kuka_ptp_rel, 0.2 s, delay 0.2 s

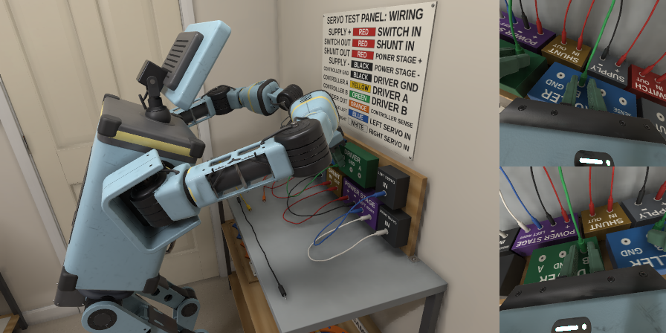R joints 138 28 -101 89 -96 79 -112, 625 -145 180, 43 -5 -90, 12 99 0, 19. L joints 130 13 -92 75 -93 70 -119, 638 -17 180, 41 -26 -88, 11 97 -23, 20. Torso joints 406. Base. Camera 49 -897 594, 31 86 -41, 93 -37 -7

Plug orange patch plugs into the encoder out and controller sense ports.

R: PTP_REL {A1 1.01, A2 -3.07, A3 -0.38, A4 1.14, A5 0.29, A6 4.21, A7 12.46}
L: PTP_REL {A1 1.20, A2 4.87, A3 -1.12, A4 5.00, A5 -1.37, A6 2.24, A7 5.80}
